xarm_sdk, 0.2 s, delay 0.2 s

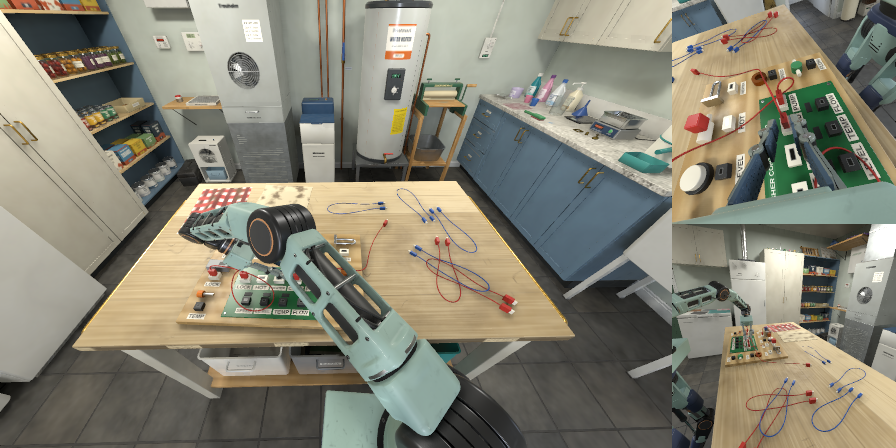R 418 325 79, 1 -76 -65, -100 -2 1, 23. Base. Camera 3 140 678, 73 5 -68, 6 -100 0
arm.set_servo_cartesian([417.7, 325.1, 79.4, 179.2, -49.8, -88.0])
arm.set_gripper_position(141)
base.move(0.0, 0.0, 0.0)

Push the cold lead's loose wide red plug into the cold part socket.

arm.set_servo_cartesian([431.4, 334.0, 150.5, 190.8, -46.8, -101.2])
base.move(0.0, 0.1, 0.0)
